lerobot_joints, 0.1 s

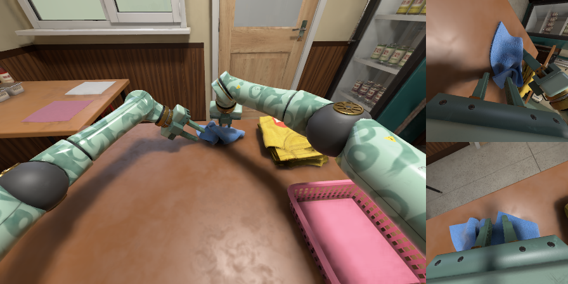R joints 112 6 -97 43 -129 82 -151, 804 -113 28, 44 -9 -89, -19 -98 0, 23. L joints 95 13 -64 49 125 -77 53, 735 1 36, 11 -76 -64, 7 -64 77, 35. Torso joints 114. Base. Head -6 40. Camera 265 -8 390, 76 -8 -64, -10 -99 0
{"right_j1.pos": 112.5, "right_j2.pos": 5.7, "right_j3.pos": -96.6, "right_j4.pos": 43.0, "right_j5.pos": -129.4, "right_j6.pos": 82.0, "right_j7.pos": -150.6, "right_grip.pos": 21, "left_j1.pos": 95.2, "left_j2.pos": 12.9, "left_j3.pos": -63.7, "left_j4.pos": 49.4, "left_j5.pos": 125.3, "left_j6.pos": -76.8, "left_j7.pos": 52.7, "left_grip.pos": 31, "t1.pos": 113.9, "forward.pos": 0.0, "left.pos": 0.0, "turn_left.pos": 0.0, "pan.pos": -5.7, "tilt.pos": 40.0}

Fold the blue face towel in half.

{"right_j1.pos": 112.1, "right_j2.pos": 5.7, "right_j3.pos": -96.6, "right_j4.pos": 43.0, "right_j5.pos": -129.5, "right_j6.pos": 81.5, "right_j7.pos": -150.3, "right_grip.pos": 21, "left_j1.pos": 95.5, "left_j2.pos": 11.7, "left_j3.pos": -63.7, "left_j4.pos": 48.1, "left_j5.pos": 125.1, "left_j6.pos": -76.7, "left_j7.pos": 52.5, "left_grip.pos": 31, "t1.pos": 113.9, "forward.pos": 0.0, "left.pos": 0.1, "turn_left.pos": 0.0, "pan.pos": -5.8, "tilt.pos": 40.0}
